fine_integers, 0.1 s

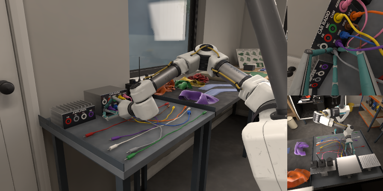R 834 -47 32, 96 -8 -27, -27 3 -96, 22, tips 0 -16 200, 16 9 200, -15 9 200. Base. Camera 88 523 357, 64 -72 -26, -75 -66 0
83434,-4683,3244,-13564,14824,-11131,2181,0,-1632,19961,1560,905,19970,-1510,896,19958,0,0,0

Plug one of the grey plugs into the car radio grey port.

83221,-4631,3626,-13567,14822,-11127,2249,0,-1830,20060,1522,873,19973,-1476,862,19969,-6,1,0
